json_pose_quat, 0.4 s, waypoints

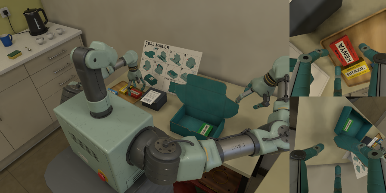R 616 -225 250, 4 46 -89, -2 89 46, 80, tips 0 -48 147, 42 24 147, -42 24 147. L 561 455 46, 0 0 -100, -100 -3 0, 77, tips 0 68 147, 31 -18 147, -31 -18 147. Base. Camera -220 -469 951, 52 57 -63, 67 -73 -11
{"right": {"position": [0.616, -0.225, 0.250], "rotation": [0.020, -0.006, 0.971, 0.237], "gripper": 0.080, "thumb": [0.000, -0.048, 0.147], "index": [0.042, 0.024, 0.147], "middle": [-0.042, 0.024, 0.147]}, "left": {"position": [0.561, 0.455, 0.046], "rotation": [0.002, 0.718, -0.696, 0.000], "gripper": 0.077, "thumb": [0.000, 0.068, 0.147], "index": [0.031, -0.018, 0.147], "middle": [-0.031, -0.018, 0.147]}, "base": [0.000, 0.000, 0.000]}

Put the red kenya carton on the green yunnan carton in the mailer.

{"right": {"position": [0.615, -0.225, 0.250], "rotation": [0.020, -0.005, 0.971, 0.237], "thumb": [0.000, -0.048, 0.146], "middle": [-0.042, 0.025, 0.147]}, "left": {"position": [0.553, 0.455, 0.031], "rotation": [0.000, 0.718, -0.696, 0.001], "gripper": 0.076, "thumb": [0.000, 0.067, 0.147]}}
